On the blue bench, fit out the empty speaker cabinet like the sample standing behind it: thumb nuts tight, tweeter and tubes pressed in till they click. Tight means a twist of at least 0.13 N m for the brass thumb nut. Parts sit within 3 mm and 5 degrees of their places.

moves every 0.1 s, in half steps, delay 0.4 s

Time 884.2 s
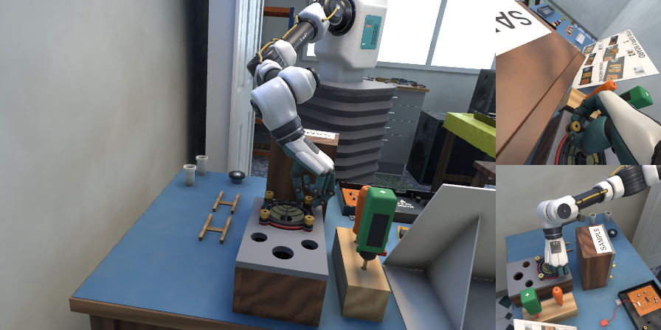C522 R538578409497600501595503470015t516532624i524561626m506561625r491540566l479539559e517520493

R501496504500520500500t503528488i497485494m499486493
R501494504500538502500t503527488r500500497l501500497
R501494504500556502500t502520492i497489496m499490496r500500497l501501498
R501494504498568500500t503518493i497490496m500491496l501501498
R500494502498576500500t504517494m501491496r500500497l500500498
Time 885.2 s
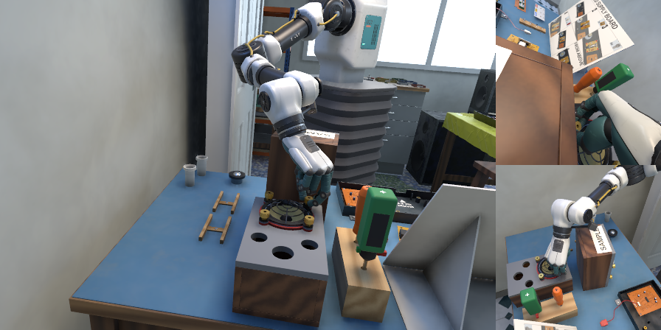C522 R538578410497600503567504426007t511536623i524557625m506560625r491540560l479540554e504517502

R498494500498518500500t514518493i498496498m499487494r500501499l500501499
Rt508517494i499498499r499501499
Rm499485493l500501499
Rt506514495i499498499m499487494r500501499
Rt502506498i499499499m500494498
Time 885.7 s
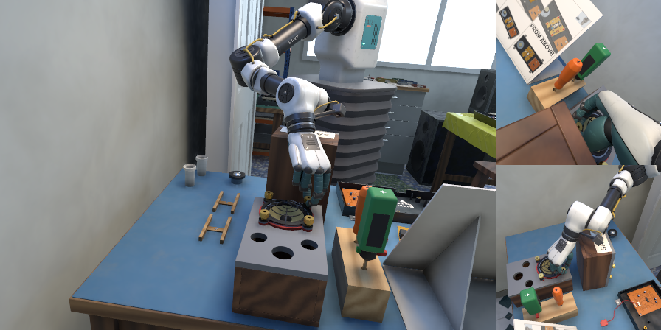C522 R539578410499600503526503404006t514536623i524552624m507562626r491541558l479541552e503520507

Rt500499500i499500500m500501500r500499501l500499500
Rt500497500i500502500m500503500r500499501
Rt501496500i500503500m500505500
hold
Rm500501500
Rt500500499
Rt500501500
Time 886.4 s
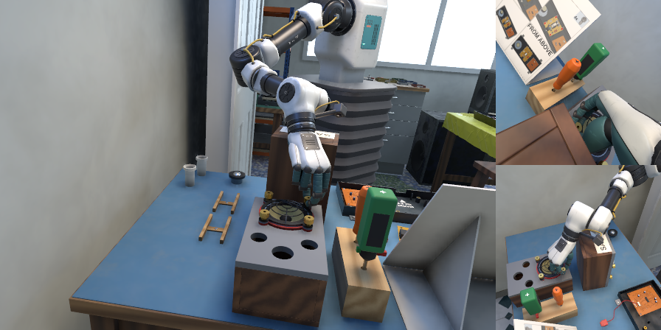C522 R538578410499600503525503403011t514533624i524556625m506563626r490541557l478541551e503520508

hold
Ri500499499
hold
Ri499499499
hold
R503496504500490500500
R501496504500466500500
R498496502502442500500i500498500
R498498500502428500500
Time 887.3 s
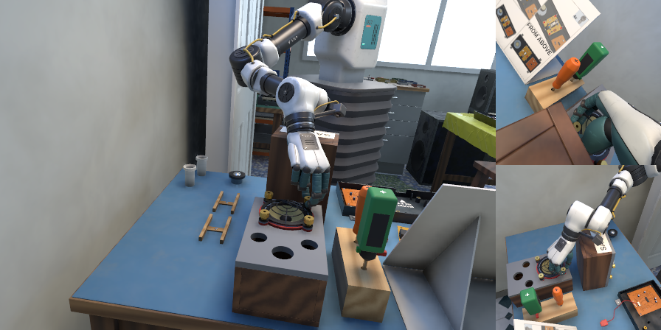C522 R538578410499600503525503403015t515532623i524559624m506566626r490541557l478541551e503520507

R500496500500424500500i500497499
R500496502500424500500i500496499
R500496502500420500500
R500498502500416500500i499495499
R503496504500428500500
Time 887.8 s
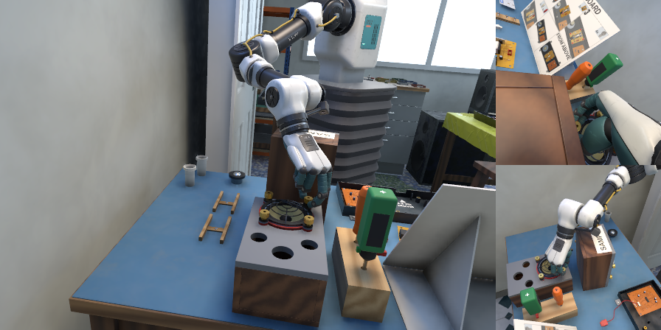C522 R538578410498600503559504419016t515532623i524560625m506566626r490541557l478541551e502517505

R505496505500458500500i498495498
Ri499495498
hold
R499494504500500500500
hold
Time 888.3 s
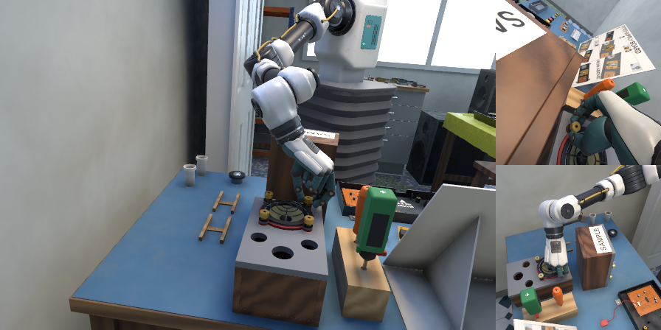C522 R538578410497600501594504467015t515532623i524558625m506566626r490541557l478541551e514520494

R500496502
hold
hold
Rt500498501i499502501m500494500r500500509l501498508
R498496502i500503501
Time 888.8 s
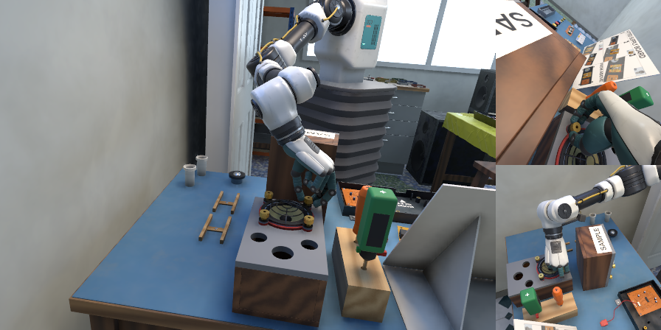C522 R538578410497600501595504470015t515531624i524557624m506566626r490541557l478541551e516520493

R498496502500502500500i500503501m500494499
Rt501506499i500499500m500498498r500500502
R501496504500502500500t502518495i499492498m500493496r500500498l500501499
R501496504500506500500t503528489i498487495m500488494r500500497l501500497
R501496504498520500500t503527488i497486494m499487494r500500497
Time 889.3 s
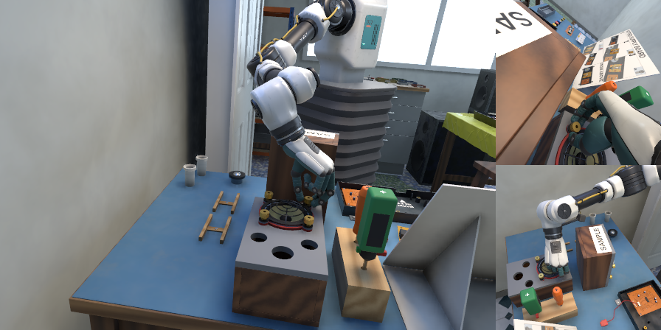C522 R537578410497600501595504470016t514530624i524560625m506561626r490540565l479539558e517520493

R501494504498538500500t503526488i497485494m499487494r500500497l501501498
R501494504498556500500r500500497l500500498
R500494502500568500500t504525489i497485494l500500498
R502494502500576500500r500500497l500500498
R502496502500576500500
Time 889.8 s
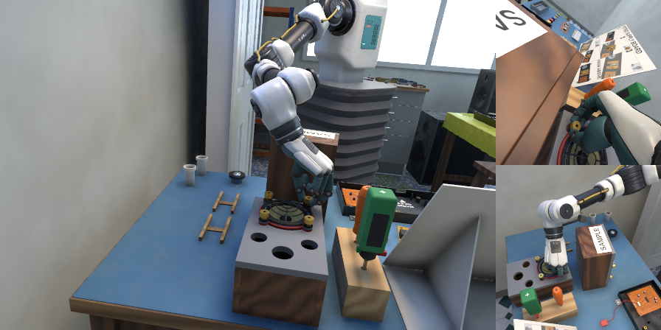C522 R537578410497600501592504462007t515536623i524559625m506558624r490540563l479539556e515520494

R502496502500576500500t509524490i497487495r500501497l500501498
R500494500500576500500
R500494500498566500500t513522491i498491496m500485493l500501498
R498494500498542500500t515521492i498493497r499501498
Rt518520492m500485493l500501499
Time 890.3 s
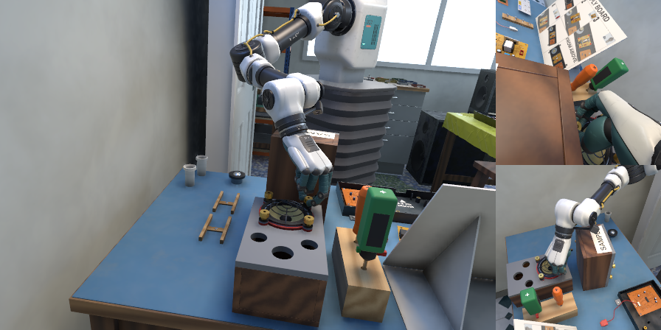C522 R538578410498600503558504419006t508537622i523556624m505560625r490540559l479540554e503516504

R500494502t518518493m500488494l500501499
Rt516517493m500492496r500502499
Rt513514495i497491497m500494497r500501500
Rt505506499i499496499m500498499
Rt499500500i500501500m500501500r500499500
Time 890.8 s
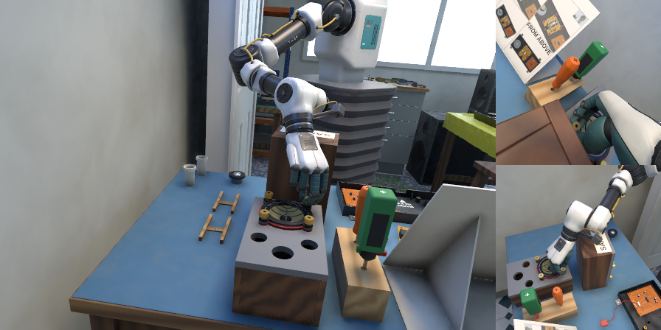C522 R537578410500600503526503403005t508537622i524558625m506556624r490542556l478541551e502520507

Rt500498500i500502500m500502500r500499500
R503496504502498502500t501496500i500504500m500503500
hold
R503498504500496500500
R502498502500476500500
R500498502500450500500
R500496502500432500500m500501500
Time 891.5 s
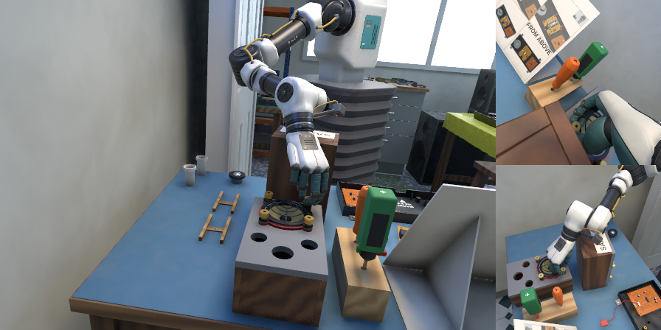C522 R538578410499600503526503403011t508534623i524561625m506560624r490542556l478542551e502520507

R500496502500428500500m499501500
R500496502500426500500m499500499
R500496500500422500500
R502496502500418500500m500499500
R504496501500422500500
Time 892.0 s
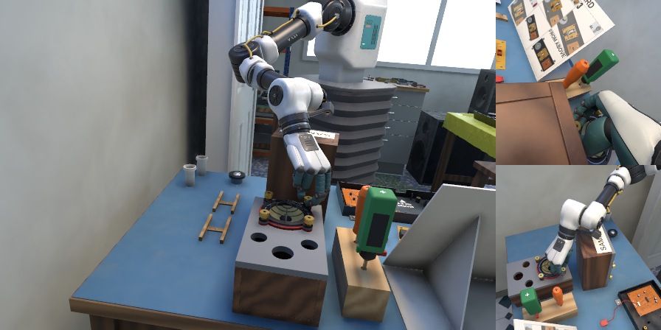C522 R537578410498600503551504414014t509532623i525562625m506561624r490542556l478542551e502517505

R505496503500446500500
Rt503499501m501501501r500499504l500499501
Rt504498501i499501500m501502501r500499503l501498505
Rr500499503
Rr500500502
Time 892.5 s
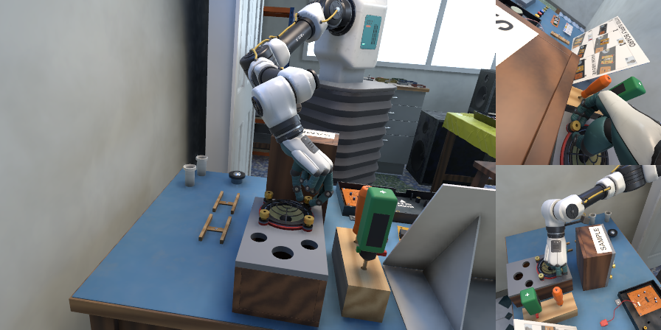C522 R537578410497600502592504460015t509532623i525563625m505561624r490542556l478542551e513520495

Rt502499500m500501500r500500502l500500503
Rt502504500i500495500m500496500r500500506l500499504
hold
Rt501503501i500495500
R501496504500502500500t501499500i500499500m501500500
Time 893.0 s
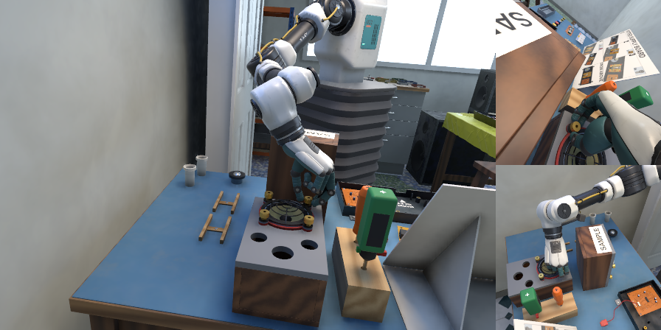C522 R537578410497600501595504470018t513531624i524563625m506563625r490540560l479540555e517520493

Rt502511497i499495498m500495498r500500499l500500499
Rt503523491i498490496m499490495r500500497l501500497
R501496504498506500500t504528488i497486494m499486493
R501496504498522500500r500500497l501501497
R502494502500540500500t503526488i497485494m500487494r500500497l501501497
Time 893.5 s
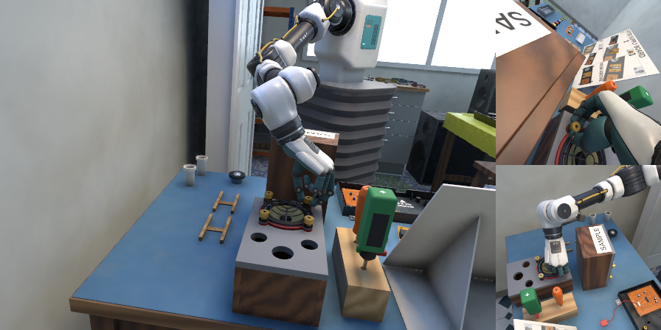C522 R538578410497600501595504470013t514532625i524560626m506560625r490540566l479539559e516520493

R500494502500558500500
R500494502500570500500r500500497l500500498
R501496504498574500500r500500497l500500498
R502496502498576500500
R502496502498576500500t509524490i498488495r500501498l500501498
